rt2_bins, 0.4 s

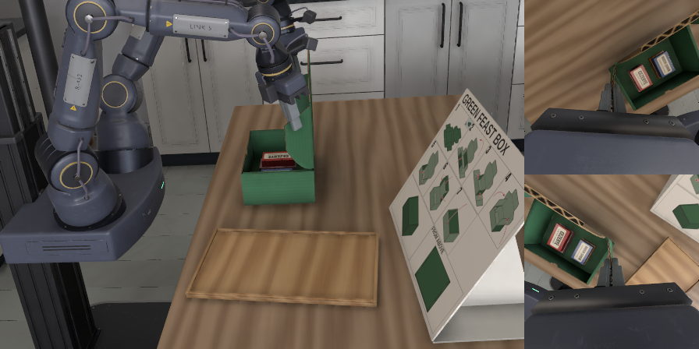R 546 -150 202, 21 16 -96, 62 -79 0, 2. L 542 126 201, 22 -15 -96, -59 -81 0, 2. Base. Camera 615 -1375 699, -11 89 -45, 99 8 -8

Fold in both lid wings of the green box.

0 115 138 125 136 114 54 255 116 117 124 120 112 201 254 128 128 128
